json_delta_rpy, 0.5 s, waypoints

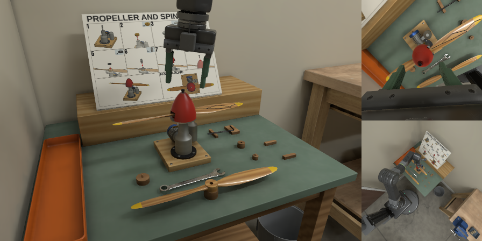R 581 188 224, 6 10 -99, -51 -85 -11, 73. Base. Camera 17 411 396, 85 -32 -42, -35 -94 -1

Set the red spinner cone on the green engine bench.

{"arm": {"position": {"x": -3.2, "y": -6.5, "z": -5.4}, "rotation": {"roll": 7.8, "pitch": 10.5, "yaw": -59.1}, "grip": 0.80}, "base": {"forward": -0.3, "left": 0.0, "turn_left": 0.0}}
